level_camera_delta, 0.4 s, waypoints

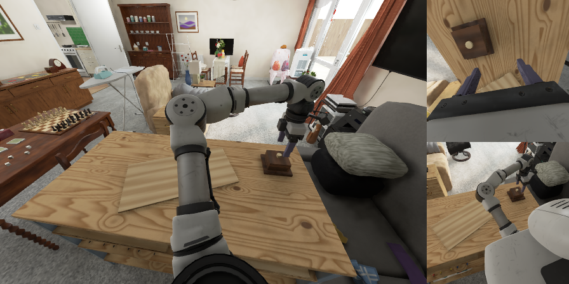R 276 364 425, -1 100 0, -12 0 -99, 80. Base. Camera 575, 0 63 78, 100 0 0

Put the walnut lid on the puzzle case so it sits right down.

done
